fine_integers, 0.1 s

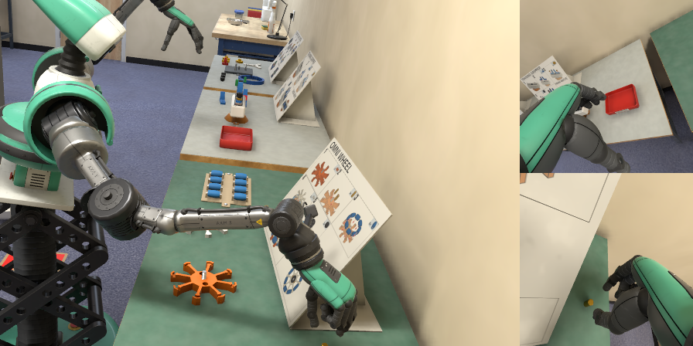R 495 -746 68, 1 0 -100, 77 -64 0, 18, tips 15 24 124, 15 70 125, 6 44 74, -10 40 66, -21 39 60. L 420 329 348, 0 0 -100, -100 0 0, 96, tips 15 12 123, 21 -106 124, 4 -106 125, -13 -107 122, -28 -104 102. Base. Camera 52 -1410 663, 35 86 -38, 94 -32 13
49491,-74562,6751,28424,13357,88,1843,1461,2353,12409,1508,7019,12549,614,4372,7416,-972,4001,6607,-2150,3927,5953,41981,32853,34770,22214,-22207,-3,9600,1507,1200,12308,2107,-10567,12423,400,-10621,12529,-1251,-10689,12155,-2812,-10440,10220,0,0,0

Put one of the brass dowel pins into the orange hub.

49652,-74570,5511,28426,13359,96,1356,1461,2853,12409,1508,6519,12549,608,4337,7384,-975,4007,6531,-2135,3926,5964,41973,32850,34774,22215,-22208,0,9600,1507,1200,12308,2107,-10567,12423,400,-10621,12529,-1251,-10689,12155,-2812,-10440,10220,16,0,1
